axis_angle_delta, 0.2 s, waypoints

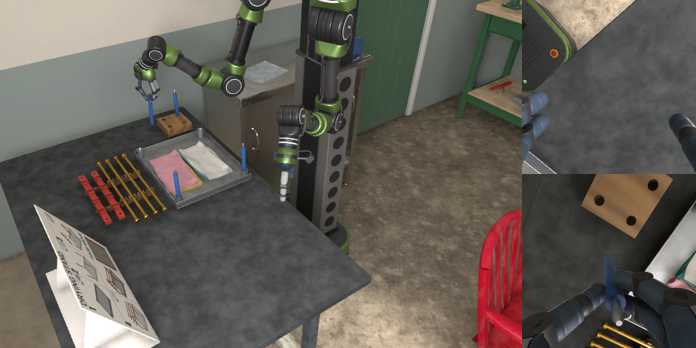R 503 -387 998, 0 0 -100, -57 82 0, 4, tips 0 -10 145, 12 11 147, -12 11 146. L 369 375 962, 1 0 -100, 71 70 0, 113, tips 0 66 146, 12 -64 146, -12 -64 147. Base. Camera 1122 1303 1918, -46 -65 -61, -82 58 0

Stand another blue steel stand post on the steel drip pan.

right position: 4.0 3.6 0.0; rotation: 0.00 0.01 1.00 5.0; gripper: 0.0; thumb: 0.0 1.3 -0.7; index: 0.0 -1.3 -0.5; middle: 0.0 -1.0 -0.5
left thumb: 0.0 -0.1 0.0; index: 0.0 0.0 0.0; middle: 0.0 0.0 0.0
base: 0.0 0.0 0.0
